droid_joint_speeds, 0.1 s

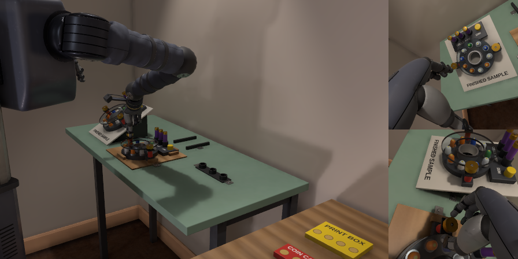R joints 77 15 -111 86 50 -35 45, 529 60 71, 0 -1 -100, 66 75 0, 21, tips 15 22 124, 15 72 126, 6 43 74, -10 40 64, -21 39 59. L joints 40 81 -40 129 63 -65 39, 461 315 274, 1 0 -100, -99 17 -1, 96, tips 15 12 123, 21 -106 124, 4 -106 125, -13 -107 122, -28 -104 102. Torso joints 781. Base. Camera -576 -920 526, 82 49 -29, 52 -86 1

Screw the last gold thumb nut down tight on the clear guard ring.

[0.36, -0.17, -0.52, -0.29, 1.82, 0.69, -2.05, 0.78, 0.000, 0.000, 0.000, 0.000, 0.000, 0.000, 0.000, 0.000, 0.000, 0.000, 0.000, 0.000, 0.000, 0.000, 0.000, 0.00, 0.00, 0.00, 0.00, 0.01, 0.00, 0.00, 0.00, 0.000, 0.000, 0.000, 0.000, 0.000, 0.000, 0.000, 0.000, 0.000, 0.000, 0.000, 0.000, 0.000, 0.000, 0.000, -0.002, 0.000, 0.000, 0.00]
